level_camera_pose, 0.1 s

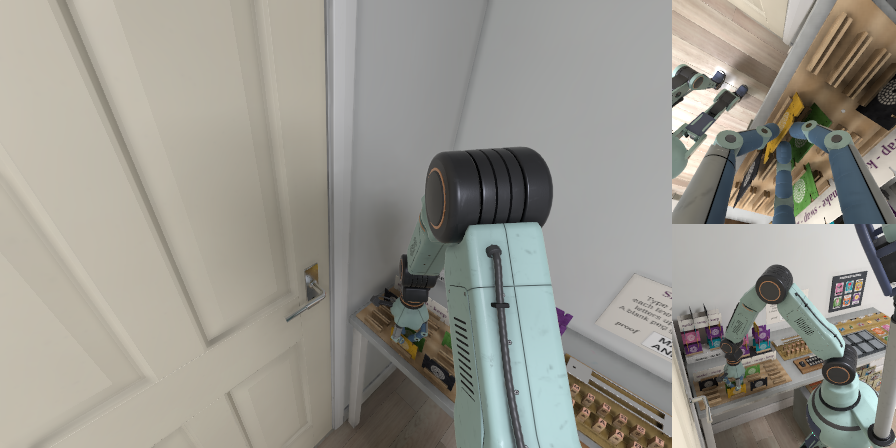R 192 680 472, 3 100 3, 75 -4 66, 15, tips 0 -15 147, 14 8 147, -14 8 147. Base. Camera 744, 0 55 84, 100 0 0
R548670368503600503575496566015t500500500i500500500m500500500 B500500500

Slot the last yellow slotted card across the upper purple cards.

R548671368503600503575495566005t500505500i495498500m505497500
